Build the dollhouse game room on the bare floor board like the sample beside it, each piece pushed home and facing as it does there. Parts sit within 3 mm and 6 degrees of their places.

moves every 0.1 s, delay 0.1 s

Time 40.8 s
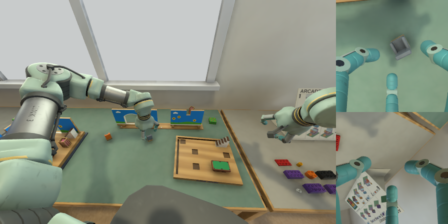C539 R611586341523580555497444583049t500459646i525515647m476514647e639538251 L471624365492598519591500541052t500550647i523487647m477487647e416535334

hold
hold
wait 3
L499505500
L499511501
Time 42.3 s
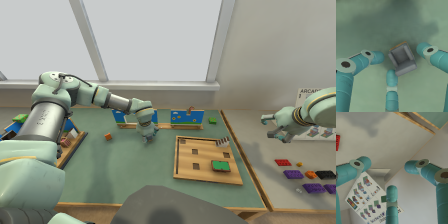C539 R611586341523580555497444583049t500459646i525515647m476514647e639538251 L471635367491598519591500542043t500547647i518489647m482490647e418542335

hold
hold
Lt500491500i497502501m503502501
hold
Lt500492500
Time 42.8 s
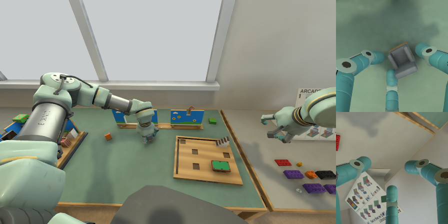C539 R611586341523580555497444583049t500459646i525515647m476514647e639538251 L471636367491598519591500542038t500542647i517490648m483491648e418543336

L499499499t500492499i497502500m503502500
Lt500492499i497502500m503502500
Lt500493500i497502500m503502500
Lt500493500m503502500
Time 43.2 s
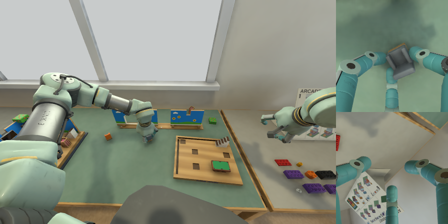C539 R611586341523580555497444583049t500459646i525515647m476514647e638538251 L471636367491598519591500542029t500534647i514491648m486492648e418543336

Lt500493499i498503500
Lt500491498i498504500m503503500
Lt500489497i498505500m503505499
Lt500489497
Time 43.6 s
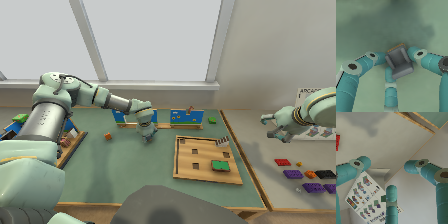C539 R611586341523580555497444583049t500459646i525515647m476514647e638538251 L471636367491598519591500542027t500533648i514491650m487491649e418543336

Lt500489497
hold
hold
L500493499
L500485499
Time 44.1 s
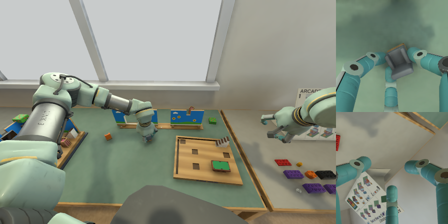C539 R611586341523580555497444583049t500459646i525515647m476514647e638538251 L471636367491598519591500542027t500532647i514491650m487491650e418542336

L500477499
L500474499
L499479499
hold
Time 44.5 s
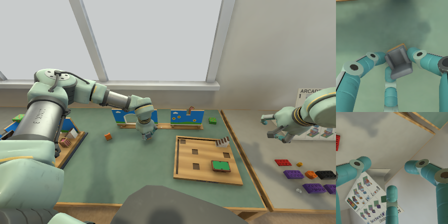C539 R611586341523580555497444583049t500459646i525515647m476514647e639538251 L471630367491598519591500542027t500532647i514490650m487490650e417539335

hold
hold
hold
L505492497500495501500
L513485494500490501500
